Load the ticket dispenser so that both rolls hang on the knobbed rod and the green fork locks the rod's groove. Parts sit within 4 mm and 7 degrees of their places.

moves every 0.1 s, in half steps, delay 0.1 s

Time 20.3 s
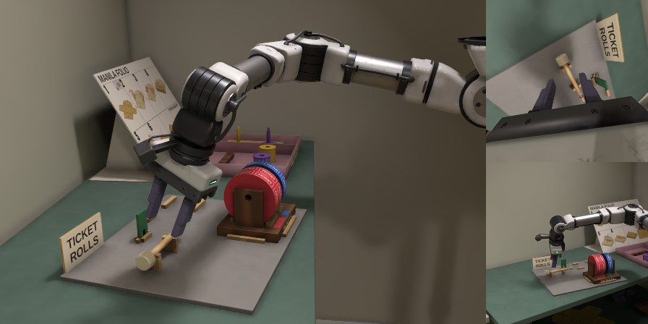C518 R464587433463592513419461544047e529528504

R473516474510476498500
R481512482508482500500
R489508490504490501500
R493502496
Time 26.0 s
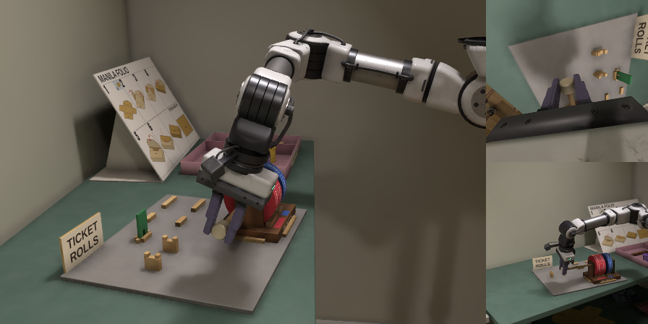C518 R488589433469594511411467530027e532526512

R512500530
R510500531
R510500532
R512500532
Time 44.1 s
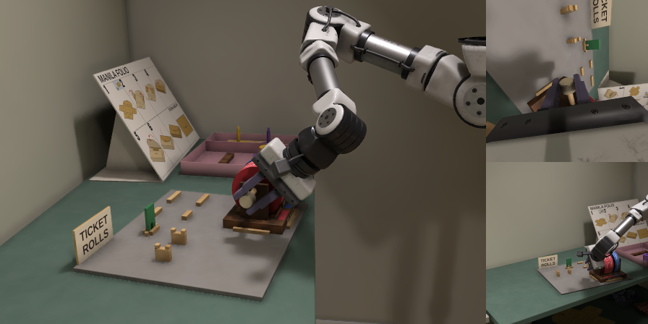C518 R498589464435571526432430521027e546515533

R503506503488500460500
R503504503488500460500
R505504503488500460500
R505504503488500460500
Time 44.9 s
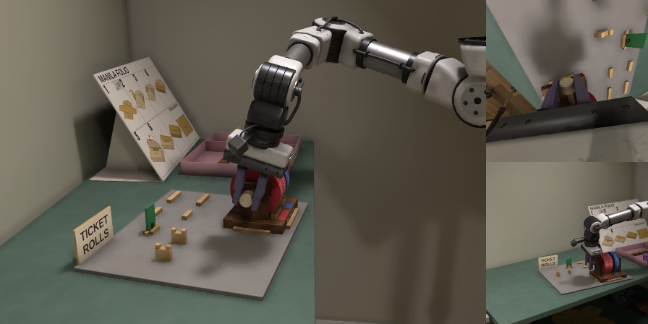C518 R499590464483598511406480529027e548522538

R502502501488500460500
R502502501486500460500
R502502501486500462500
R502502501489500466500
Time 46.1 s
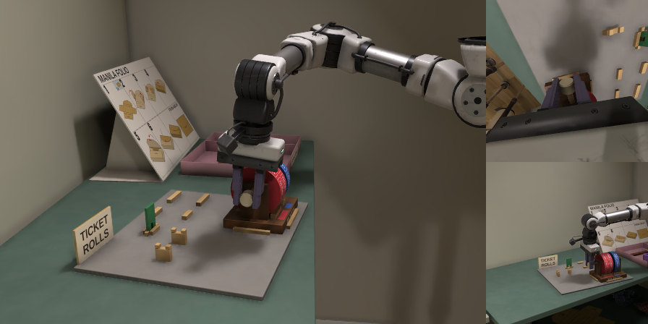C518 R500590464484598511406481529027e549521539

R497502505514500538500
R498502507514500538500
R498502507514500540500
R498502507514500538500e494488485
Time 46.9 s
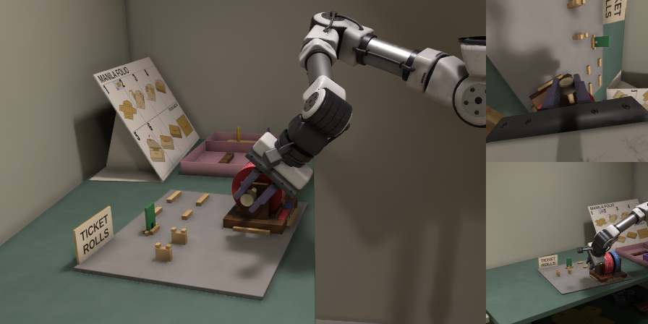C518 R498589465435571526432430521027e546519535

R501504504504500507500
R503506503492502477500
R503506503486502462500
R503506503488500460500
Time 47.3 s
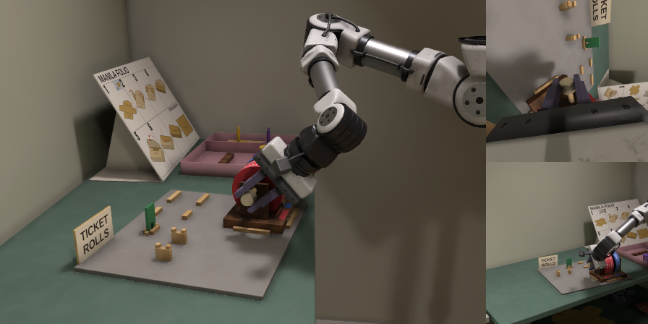C518 R498589466435571526432430521027e547519536

R505506503488500460500
R505506503488500460500
R505504503488500460500
R505504503488500462500
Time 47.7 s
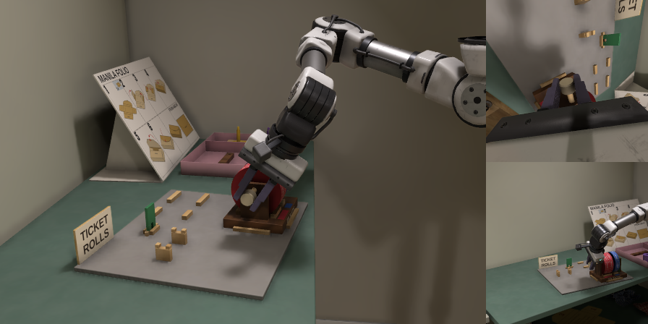C518 R499589466457588519416453526027e549521540

R503504503492500475500
hold
hold
R499502496
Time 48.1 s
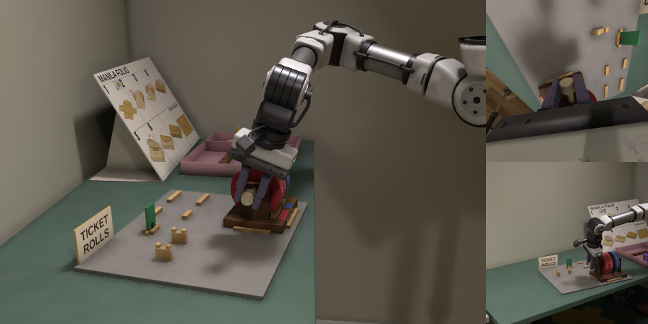C518 R500589466470594515410467528027e549523540

R497502488502502500500
R493502481
R492502475
R491502473
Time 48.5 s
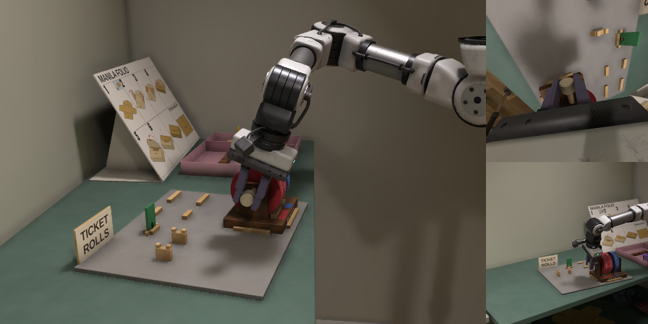C518 R499590464470594516410467529027e547523538

R493502471498500500500
R493502471
R491502473500502498500
R492502475
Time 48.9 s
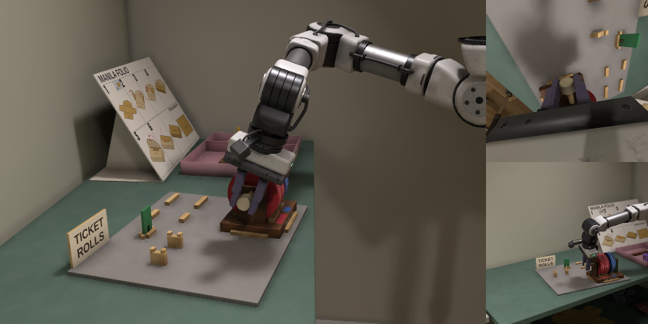C518 R497590459470594516410467529027e544523533

R492500475
R495500481
hold
R499500494500500500500
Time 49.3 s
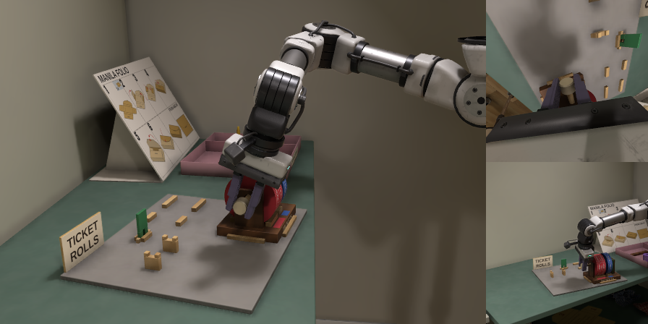C518 R496590455471594516410467530027e542523530

hold
hold
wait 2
R500500500506500515500
R499500504512500530500
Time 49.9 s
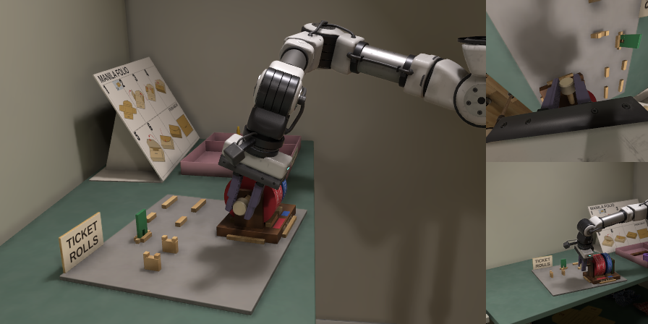C518 R496589455468593517412464530027e542522530

R498500507516500539500
R499502511516502537500
R499502511516502537500e493486481
R499502511516502537500e488494478
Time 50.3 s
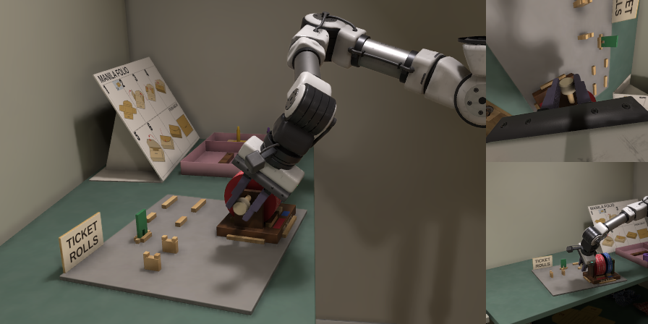C518 R496589456444578526425438525027e541518526

R498502509516500537500
R500502508512500532500
R502504508504502507500
R501506506493502479500
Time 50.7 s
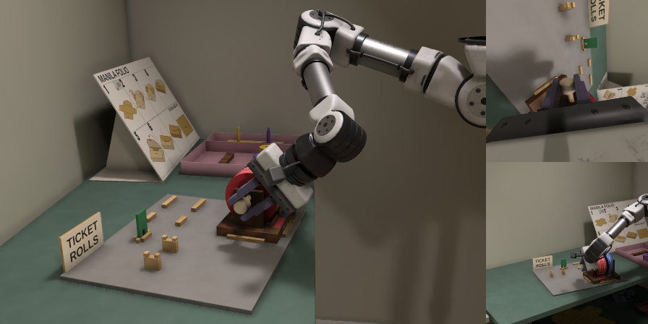C518 R495588457429563530440423520027e539517522

R503506505488502462500
R503506505485502458500
R503506505487502458500
R503506503488500460500
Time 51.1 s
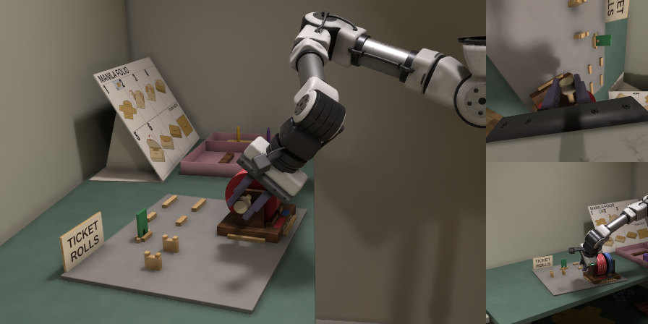C518 R496589457449582524422444527027e542519529

R505504503486500460500
R505504503486500460500
R505504503486500460500
R505504503486500460500
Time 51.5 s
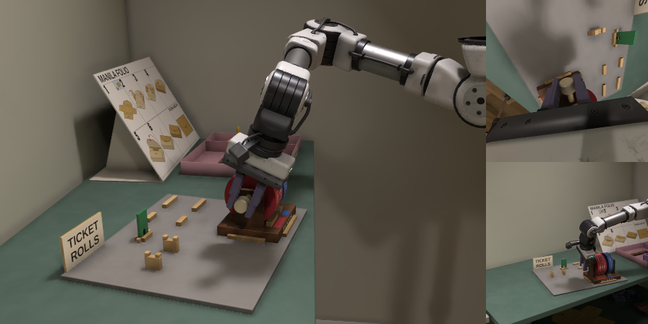C518 R497589457473595516410470531027e543523532

R505504503486500460500
R505502503485500458500
R502502501486500460500
R502502501486500460500
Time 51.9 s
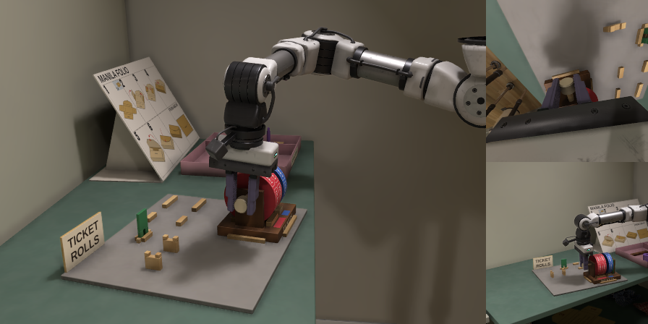C518 R498590457501600507406499533027e541528532

R502502501486500460500
R502502501487500466500
R501502504496500491500
R499502504507500519500
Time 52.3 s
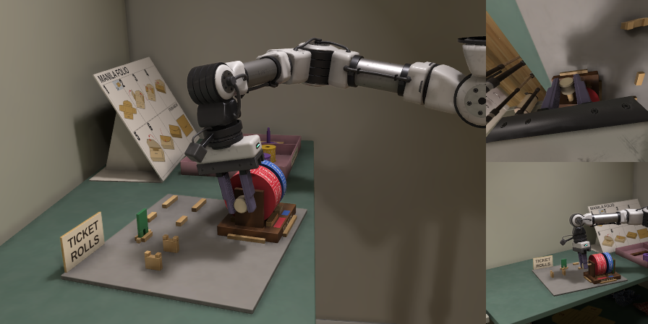C518 R498590457521598500408520533027e539533530

R497502505513500536500
R497502505514498538500
R497502505514500538500
R496502507514500538500
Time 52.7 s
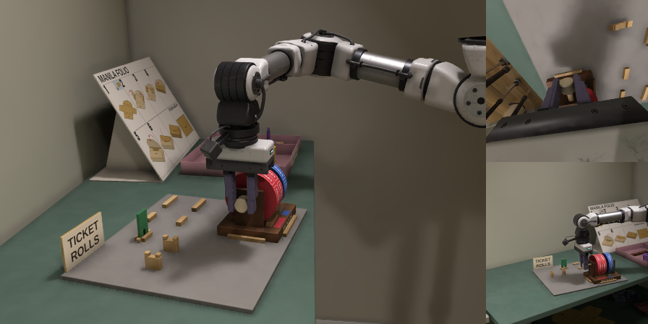C518 R498590458494599509406492533027e542526532

R498502507514500538500
R498502507516500537500e506478500
R497502505516500537500
R497502505516500537500
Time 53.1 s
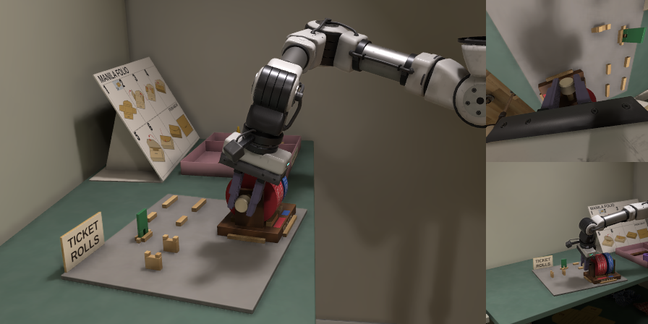C518 R497589458467593518412463530027e544521532

R498502507516500537500
R498502507516500537500
R498502507516500537500
R500502506516500537500
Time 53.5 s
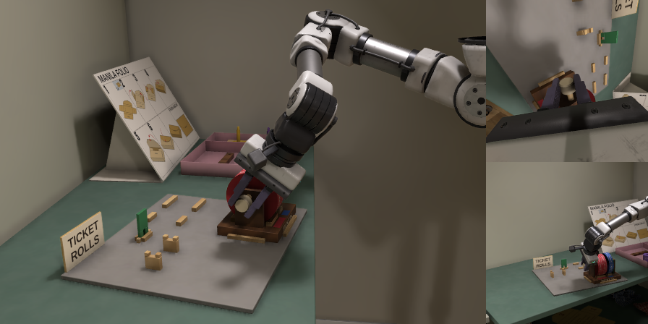C518 R496589459443578526426438525027e543516529

R500502506515502535500
R500502506512502532500
R500504506503502505500
R501506506493502479500
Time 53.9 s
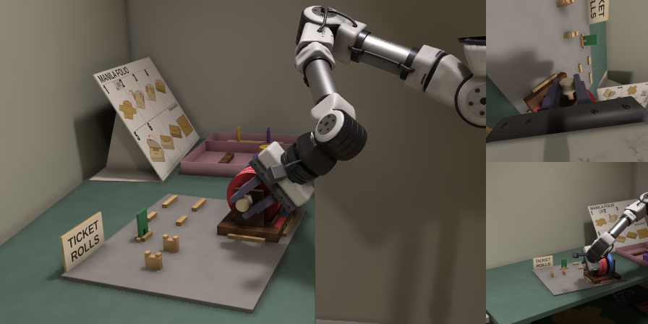C518 R496588459428562531441422519027e541515524

R503506505486502462500
R503506505488500460500
R503506503487500458500
R503506503486500460500
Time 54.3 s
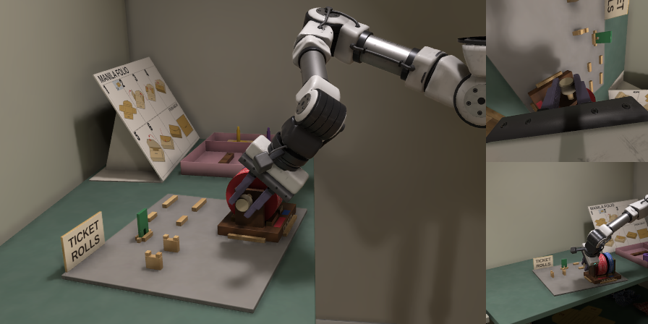C518 R497589459449582524422444526027e544516530

R505504503486500460500
R505504503488500462500
R503504503492500475500
R500502502497500488500
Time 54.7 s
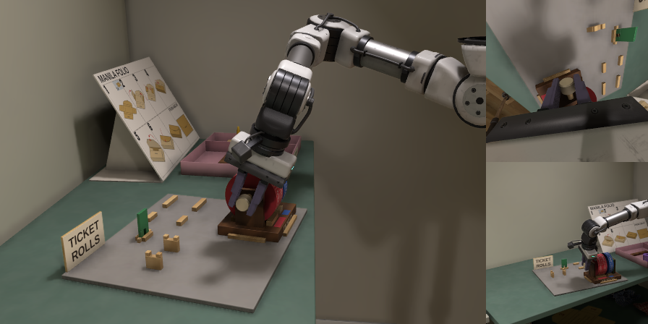C518 R497589459470594517411466530027e545520533

R500502502
R500502502
hold
hold
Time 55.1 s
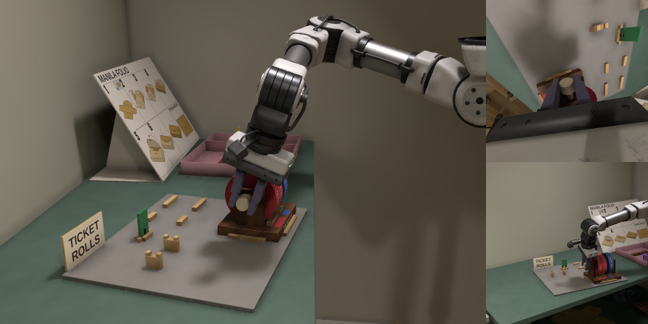C518 R497589459471594517411467530027e545520533

hold
R500502502499500496500
R502502501496500484500
R503502503490500469500
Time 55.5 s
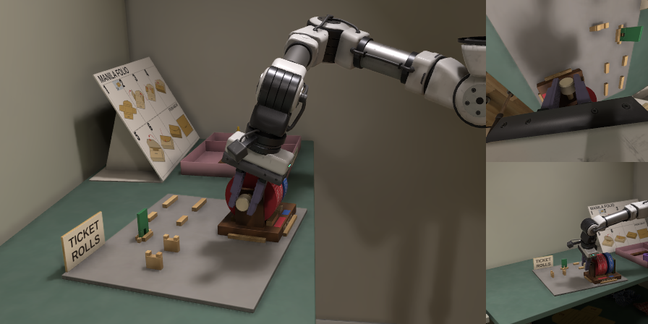C518 R497590460474595516409471531027e545521534

R505502503486500462500
R505502503486500460500
R504502501486500460500
R504502501486500460500
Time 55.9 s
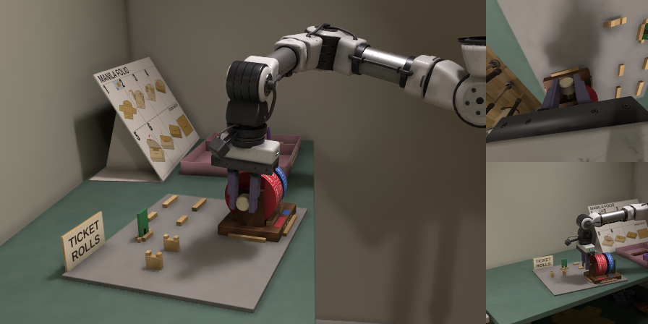C518 R498590460501600507405499532027e543526534

R504502501486500460500
R504500501487500466500
R500502502496498491500
R499502502507498519500
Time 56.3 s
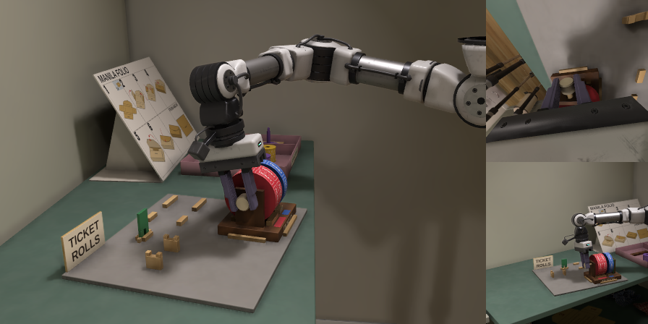C518 R499590460521598500407520532027e541531532

R497502505513500536500
R497502505514500540500
R497502505514500538500
R497502505514500538500e512476507
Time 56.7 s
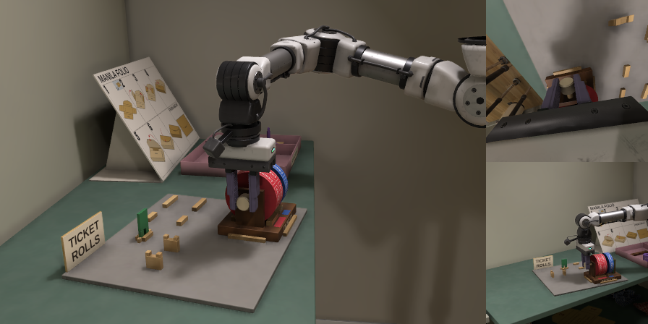C518 R499590460495599509406492532027e544524534

R498500507516500537500
R498500507516500537500
R498500507514500538500
R497500505514500540500
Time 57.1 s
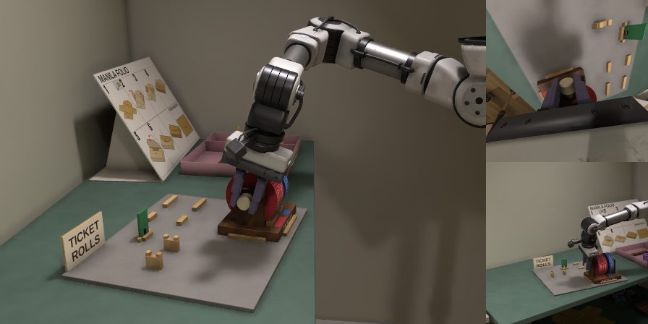C518 R498589461468593518411464529027e546519534

R497500505516500539500
R499500504516500537500e491488482
R500500506516500537500e484516487
R500500506514502538500e482522486
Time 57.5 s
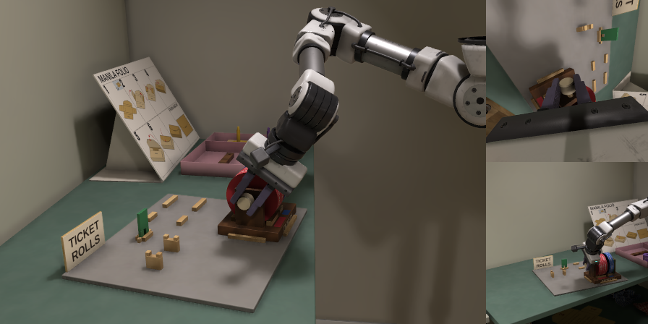C518 R497589461443578526425438524027e544517531

R500502506514502538500
R499502504512502532500
R501504504503502505500
R503506503493502479500
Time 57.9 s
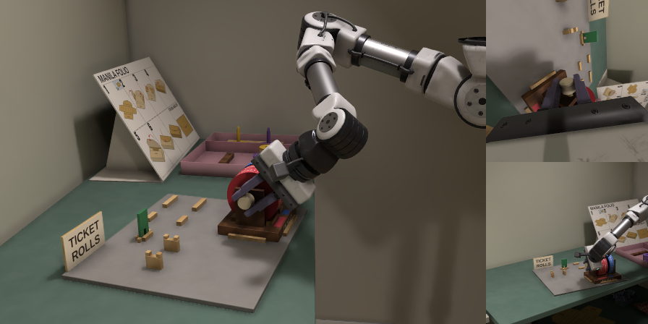C518 R497588461429564531439423520027e542518527

R503506503486500462500
R505506503488500460500
R503506503488500460500
R505504503486500460500
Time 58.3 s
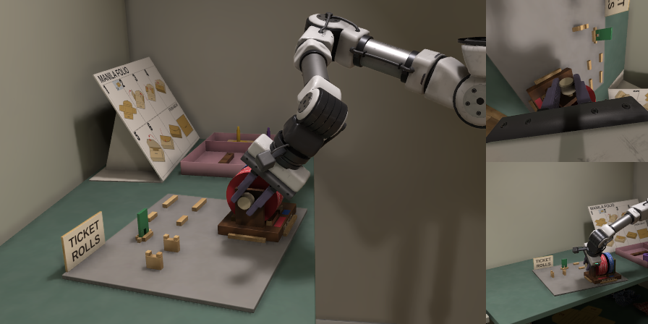C518 R498589462448582524422443526027e545519533

R505504503485502458500
R505504503486502460500
R505504503486500460500
R505502503486500460500
